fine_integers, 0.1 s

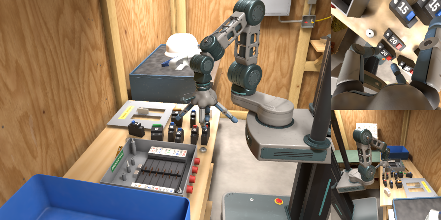R 352 55 97, -7 1 -100, -15 -99 0, 50, tips 0 -35 157, 123 0 139, 0 33 157, -124 0 138. Base. Camera 331 1069 704, 17 -87 -47, -99 -16 -6
35187,5526,9724,-31241,2428,1085,4982,0,-3548,15685,12344,0,13870,0,3333,15671,-12384,0,13831,0,0,0

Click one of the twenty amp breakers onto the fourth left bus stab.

35189,5528,7816,-31248,2424,1086,5451,0,-3734,15718,12387,0,13823,0,3697,15763,-12411,0,13754,1,0,-4
